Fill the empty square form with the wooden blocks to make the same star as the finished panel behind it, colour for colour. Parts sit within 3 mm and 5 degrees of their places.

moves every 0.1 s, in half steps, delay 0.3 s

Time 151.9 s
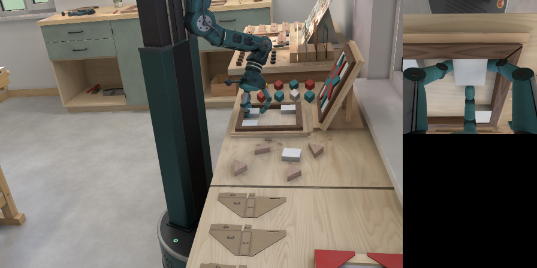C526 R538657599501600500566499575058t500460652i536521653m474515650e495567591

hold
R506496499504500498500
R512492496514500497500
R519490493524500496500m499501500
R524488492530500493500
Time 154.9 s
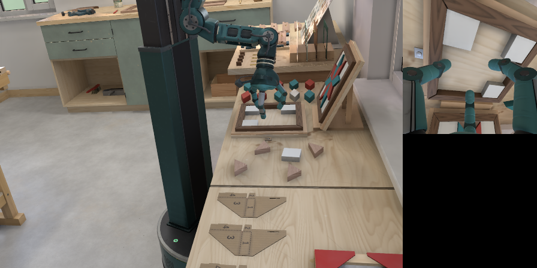C526 R548646571504599514534485593073t500455652i539522653m461522652e493567600

R518508383488464500500
R517510385488464500500
R516512387488466500500
R514514400490470501500
R513514420493476500500
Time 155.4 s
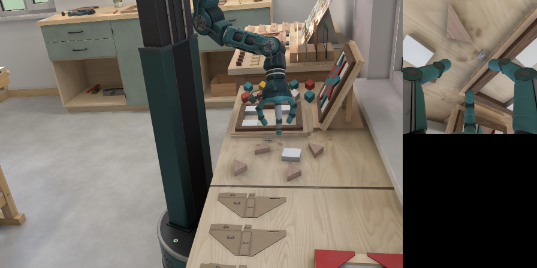C526 R552648539501600506501494600073t500455652i539522653m461522652e506568595

R510516444494484498500
R507516467496490500500
R504510486
R500502496
hold
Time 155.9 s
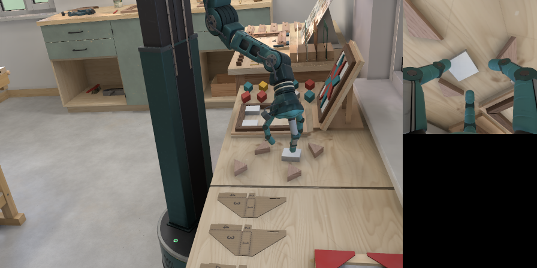C526 R555653519500600501481499598073t500455652i539522653m461522652e515566584

hold
R500514500
R500528500
R501532498
R501530498
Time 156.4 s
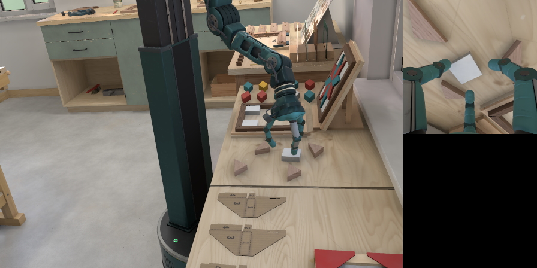C526 R555654519500600500481500598073t500455652i539522653m461522652e516566583

R501518498
hold
hold
hold
Rt500503500i497498500m502499500
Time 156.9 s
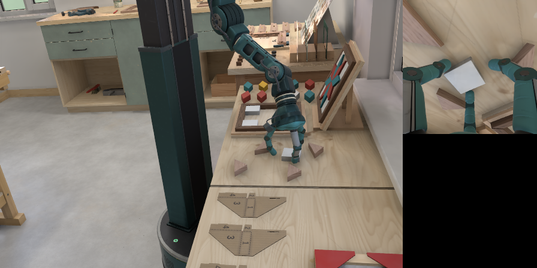C526 R555660518500600500481500598073t500455652i539522653m461522652e518565579

Rt500508500i493496500m507496500
Rt500501500i498499500m502499500
Rt500505499i493496498m507496499
Rt500504500i496498500m503498500
Ri496498500m504498500
Rt500501500i499499500
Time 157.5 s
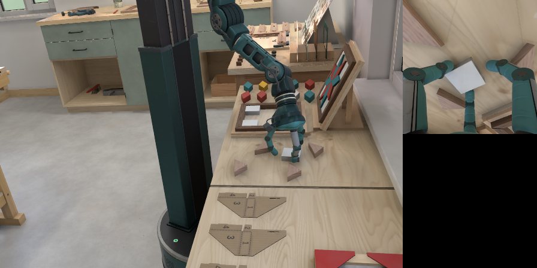C526 R555660518500600500481500598065t500459652i535520653m465520652e518565579

Rt500504498i495497498m507496498
R500498500t500505498i494496498m509495498
R500488500t500508498i493496498m510495497
R500476500m509495498
R499468502
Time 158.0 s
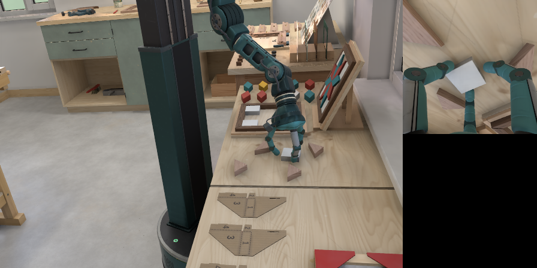C526 R555660518500600500481500598057t500461652i529517651m467519652e518565579

R498464503500502500500t500507499
R499466509500508500500
R501474520500516500500
R505480541500530500500
R506482565502548501500
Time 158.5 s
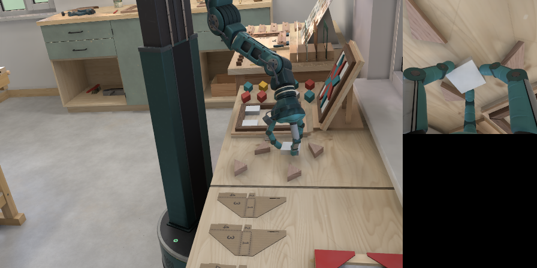C526 R555652519500600500483500598053t500461652i524514650m467519652e515567584

R506484583502564501500
R507488593500574500500
R507492600503576499500
R507496600503578499500
R507502600504578500500
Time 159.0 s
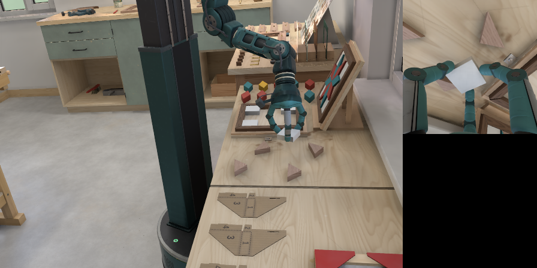C526 R556647535500600500525500597053t500461652i524514650m467519652e511567591

R508506598504576500500
R508510588504566500500
R507512571504554500500
R504516550504540500500
R503518533504526500500
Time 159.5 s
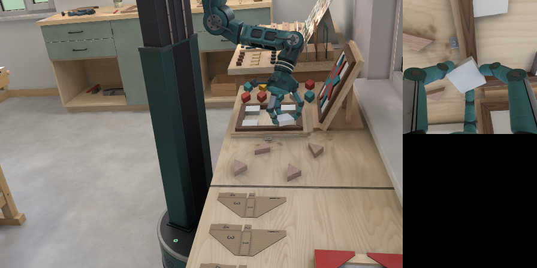C526 R558647561501600500582499557053t500461652i524514650m467519652e513567593

R501512517504512500500
hold
hold
hold
R502504497
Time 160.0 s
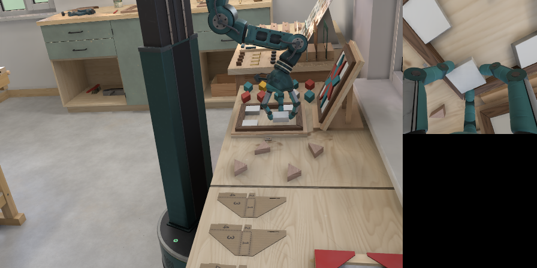C526 R558650571501600501594499533053t500461652i524514650m467519652e516567593

R503510495500502500500
R500518496
R499522497
R499520497
R500516496
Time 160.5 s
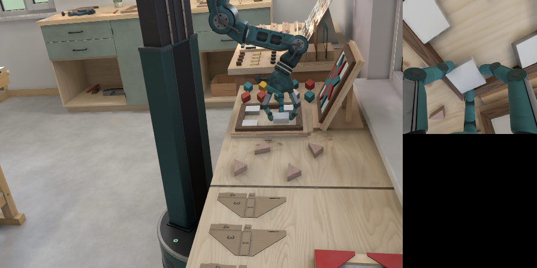C526 R559652571501600502595498532053t500461652i524514650m467519652e517567592

R499512494
R499508494
hold
hold
hold
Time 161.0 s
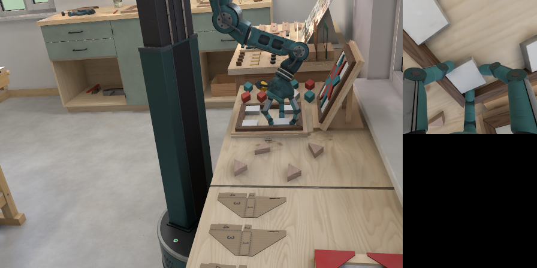C526 R559657570501600502595498532053t500461652i524514650m467519652e520567591

Rt500504499i500499500m504497499
Rt500501500m501500500
Rt500499500i501501500m499500500
Rt500498500i502501500m499501500
Rt500498500i503502500m498501500
Rt500497500i503502500m498501500
Rt500496500i509505501m496502500
Rt500498500i510505502m497501500
hold
Rt500501500i505503501
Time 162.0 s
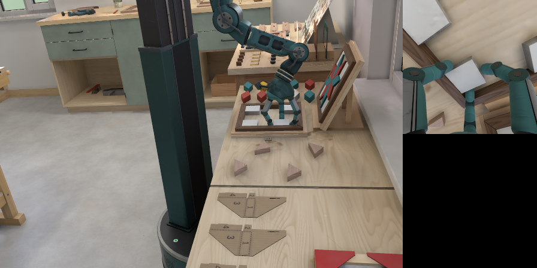C526 R559657569501600502595498532060t500457653i527516650m465520652e520567591

R500498504500500496500
R500494512499500487500
R499490521495500478500
R499488528493500470500
R506488520494500472500
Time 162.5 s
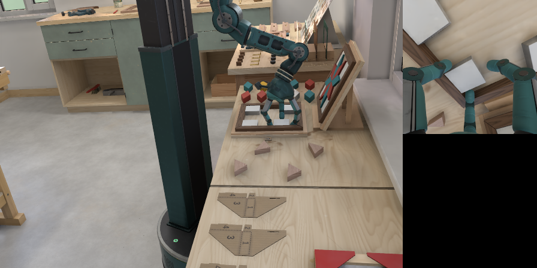C526 R559656570504600502595496532069t500456653i537521652m463522652e516567592

R519494503
R529498492
R528500490
R520502491
R510500495
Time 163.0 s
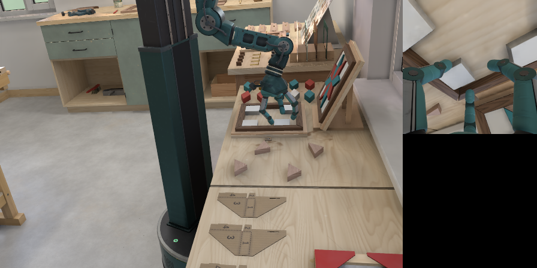C526 R562654574522597497592480533070t500456653i537521652m463522652e508568595

R504496498
R501490498
R503484499
R502480501
R500484500
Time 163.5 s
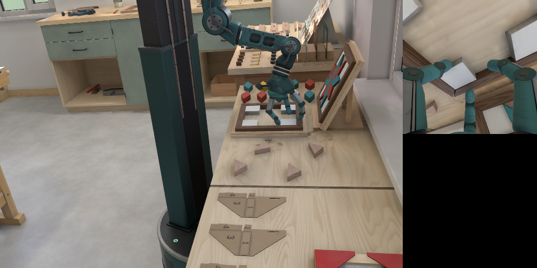C526 R565653572522598497592480533070t500456653i537521652m463522652e510568594

hold
hold
hold
hold
R495492492502504501500t500506500i496497500m505497500
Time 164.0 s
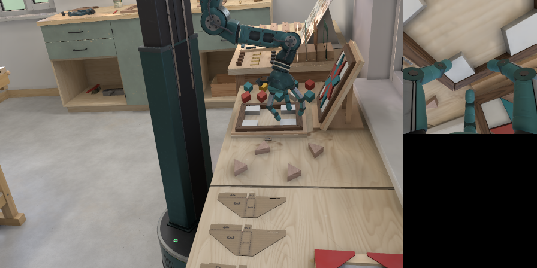C526 R566650572522598497592480533070t500456653i537521652m463522652e509568595

R489484481503512502500t500511500i491495500m509495500
R473482461506526506500t500512500i490494500m510494500
R458486440509538508500t500502500i499499500m502499500
R446492418510550511500t500505499i494497499m506496499
R439500406509558515500t500503500i497498500m503498500
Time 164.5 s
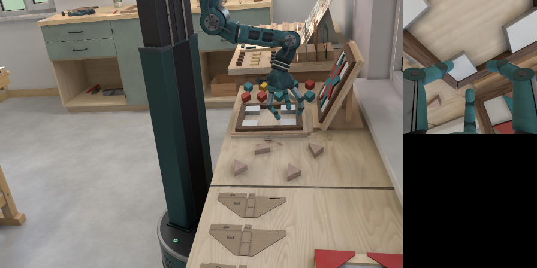C526 R564648569521598498595481526056t500464653i532518652m468518652e509568594

R437506402508562517500t500503499i497498499m503498499
R436512404506562516500t500506498i494496498m506496498
R443516418503554514500t500501500i500500501m500500501
R455518433501544513500t500503500i497498500m503498500
R470520455501530510500t500498501i502501501m498501501
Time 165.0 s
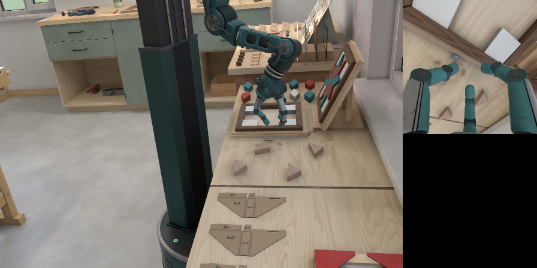C526 R548647546508600500596492475043t500470652i526515652m474515652e516566584

R483520475500516504500
R492514490499508502500t500498501
R498504496499502502500
hold
R502500501
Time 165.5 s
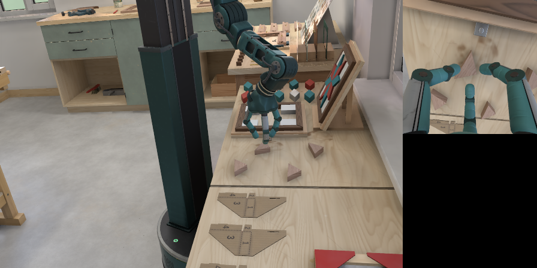C526 R538653533501600500585499447041t500471652i525514652m475514652e521563572

R502504501
R500516500
R499526497
R499530497
R501528498
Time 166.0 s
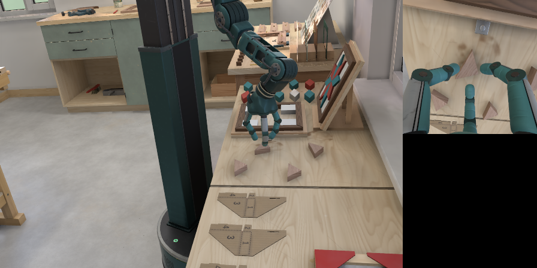C526 R538654533500600500585500447042t500471653i525515652m475515652e522563571

R500516500
hold
R500500500
hold
hold
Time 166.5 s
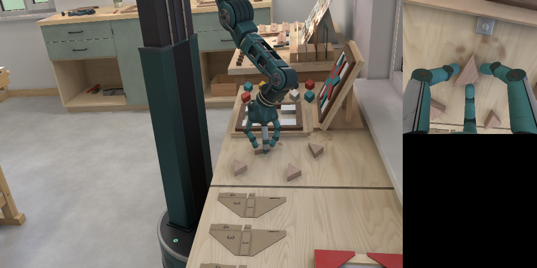C526 R538660532500600500585500447042t500471653i525515652m475515652e525560566

Rt500503500i499499501m501499501
Rt500505500i497498501m503498501
Rt500505500m504498500
Rt500505500i495497500m505497500
Rt500504500i495497500m505497500
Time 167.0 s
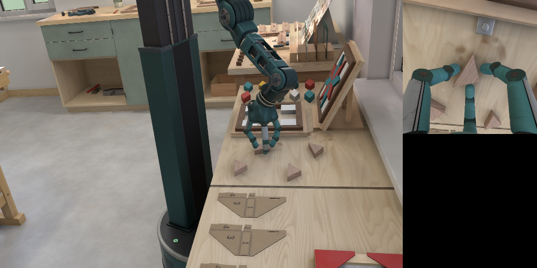C526 R538660532500600500585500447039t500473653i525514653m476514653e525560566

Rt500503499i495497498m504497498
Rt500506497i492496496m507496496
hold
R500498500t500505498i494496497
R500488500m506497498
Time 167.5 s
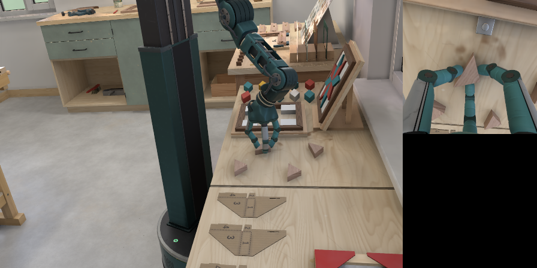C526 R538660532500600500585500447029t500478652i520512652m480511652e525560566

R500476500
R499468502
R501464503
R503470509498504499500
R503478521495512497500
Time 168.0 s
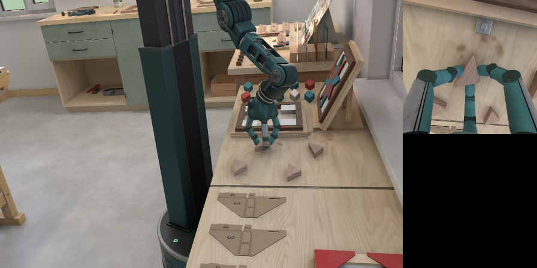C526 R538655532500600500585500447029t500478652i520511652m480511652e522562570

R509482541490524494500
R514480564485534490500
R519486588488544490500
R522494602495552490500
R525498606507554493500
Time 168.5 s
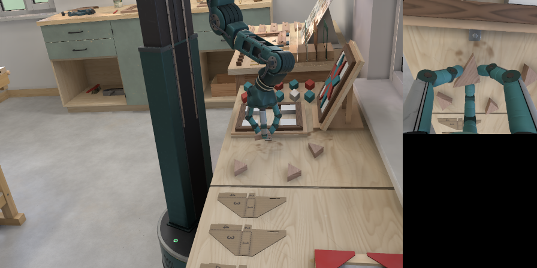C526 R540648541504600492575492434029t500478652i520511652m480511652e514567584

R526498604517550496500
R527496605522548502500
R527496605525548506500
R525500606519550507500
R523504605513552506500
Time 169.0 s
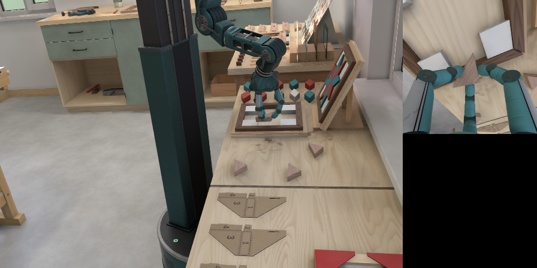C526 R547647570503600496536495407028t500478652i520511652m480511652e504568597

R521508594503548502500
R516512575496542500500
R513516551495532497500
R509516530495522497500
R506510513497512498500
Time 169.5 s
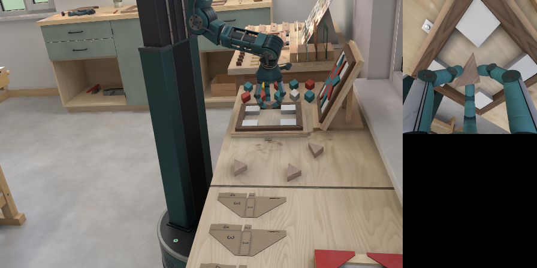C526 R552648596498600503492503400028t500478652i520511652m480511652e495567600

R502504504
Ri495496498m505496498
Ri495496498m505496498
R500500500501500498500i495496498m505495498
R501504498i495496498m505495498
R499510497499498497500i495496498m505495498
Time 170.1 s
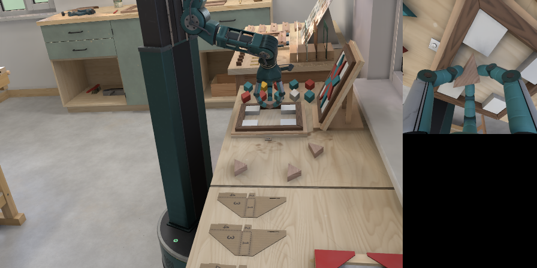C526 R553650600500600500482500402029t500478652i520512652m480511652e492567599

R499514497i495496498m505495498
R500518500500500500500i495496498m505495498
R502518501i495496498m505495498
R500518500i495496497m505495497
R500516500i495496497m505495497
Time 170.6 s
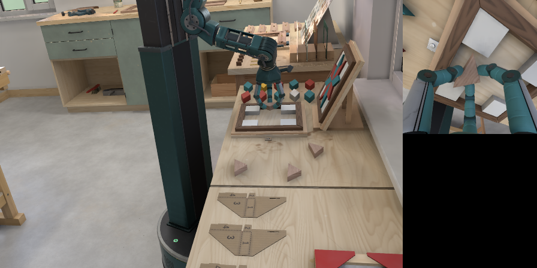C526 R553653600501600500482501402029t500478652i520512652m480511652e493567599

R500512500i495496498m505495498
Rt500505498i495496498m505495498
Ri495496498m505495498
Ri495495498m505495498
Ri495495498m505495498
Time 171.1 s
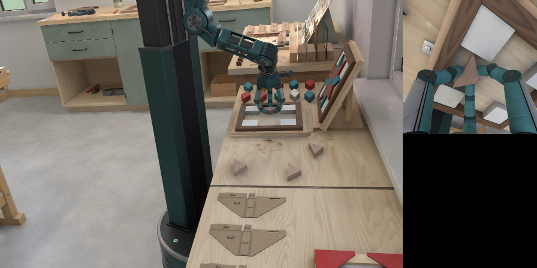C526 R553657600501600501482501402029t500478652i520512652m480511652e495567599

Rt500504498i496497498m504496498
Rt500501499i499499499m501499499
Rt500499500i501500500m499500500
Rt500499500i501501500m499501500
Rt500498500i502501500m498501500
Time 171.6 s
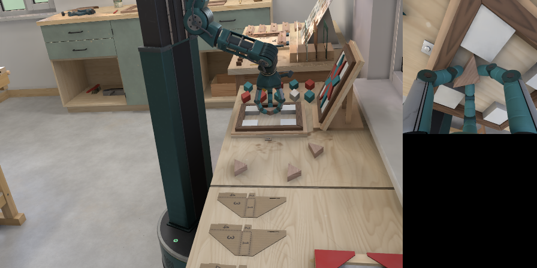C526 R553657600501600501482501402029t500478652i520512652m480511652e495567599

hold
R500500500503500499500
R499498497515500498500t500499500
R499494497529500495500
R501492498538500493500t500499500
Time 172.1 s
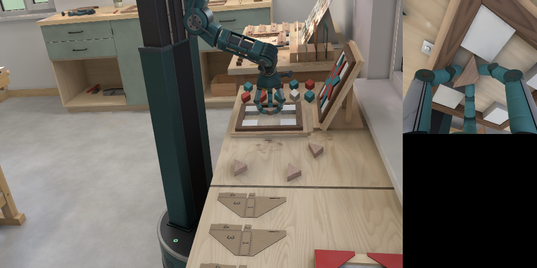C526 R553657600501600501482502402034t500475652i522513652m478513652e495567599

R501492503540500493500m499500500
R503494514527500496500
R505496522510500499500
R502500523
R501500520
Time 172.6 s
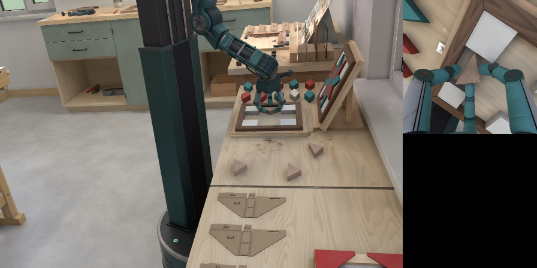C526 R554655601507595531483532407035t500474652i523513652m477513652e502568598

R500500514
R502498508
R503494502
R500488500
R500484500
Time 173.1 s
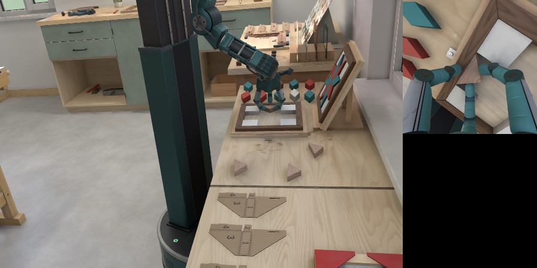C526 R554655606506595531483532407036t500474652i523513652m477513652e501568598

R500482500
hold
R500496500
hold
R500500500
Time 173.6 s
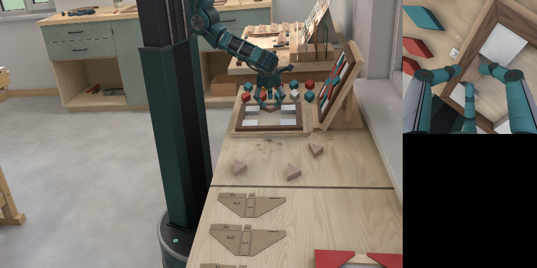C526 R554651606506595531483532407036t500474652i523513652m477513652e499567599

R498500499498498499500t500497500i502501500m498501500
R495494490497494498500
R490490475496488495500
R484490451489478491500
R475490427480468487500
R467494407472456484500
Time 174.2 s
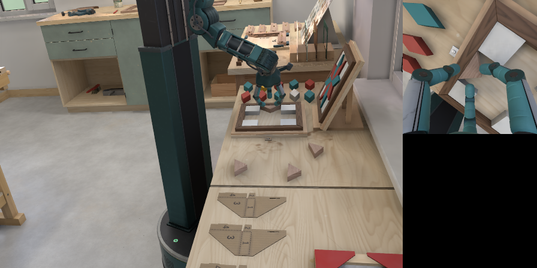C526 R553650603507595530488531406040t500471652i525514652m475514652e499567600

R459500393465448485500
R457502385464446486500
R457504382466446490500
R458502383471444498500
R457500382475444503500
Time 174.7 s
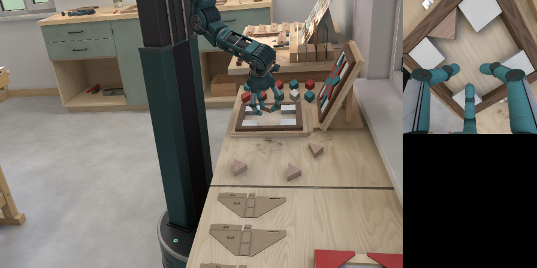C526 R544649577513599509530504405041t500471652i525514652m475515653e501567601

R457500382482444505500
R457498382489444510500
R455494381494444513500
R455490381499442513500
R455488381500442514500
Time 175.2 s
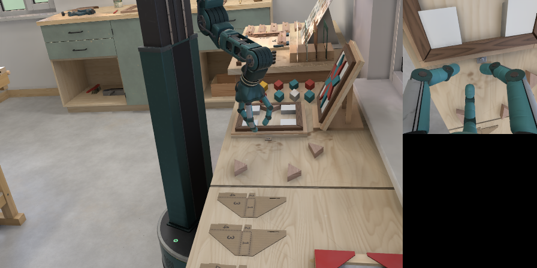C526 R532649546512599498574489433041t500471652i525514652m475515653e509568590

R456488384500446514500
R462490400499452509500
R469494418497460505500
R478500441495472504500
R486504463495482504500
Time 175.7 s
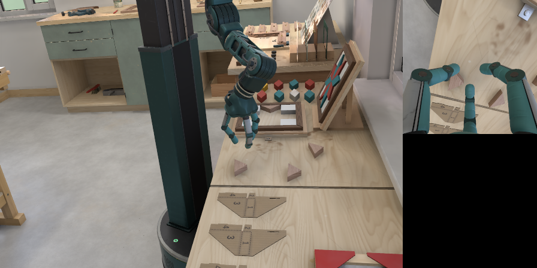C526 R520646516503600502597498477041t500471652i525514652m475515653e515563568

R493504481496490502500
hold
R501500498
hold
hold
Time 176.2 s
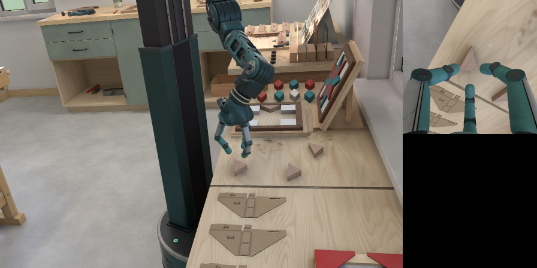C526 R516647506500600500600500493041t500471652i525514652m475515653e516560562

R500510500e500510500
R500524500e500524500
R500532500e499534502
R500526500e499530502
R500512500e499514502
hold
